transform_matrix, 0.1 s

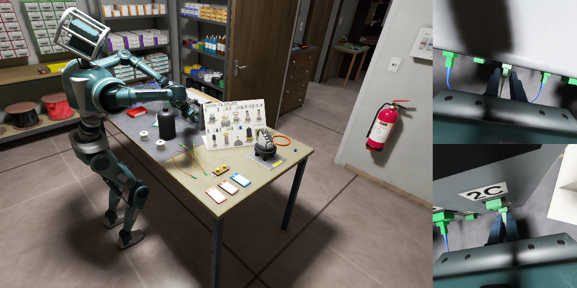R 576 -190 72, 50 0 -87, -2 -100 -2, 8. L 581 54 101, 34 -1 -94, -2 -100 1, 20. Base. Camera -371 -1392 884, 58 60 -55, 73 -68 3
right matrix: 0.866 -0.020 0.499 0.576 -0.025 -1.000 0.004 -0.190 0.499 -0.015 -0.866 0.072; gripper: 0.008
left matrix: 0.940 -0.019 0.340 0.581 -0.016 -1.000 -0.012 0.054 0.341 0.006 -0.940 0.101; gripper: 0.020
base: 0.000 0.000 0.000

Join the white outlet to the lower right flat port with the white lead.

right matrix: 0.867 -0.020 0.499 0.575 -0.025 -1.000 0.003 -0.190 0.498 -0.015 -0.867 0.072; gripper: 0.020
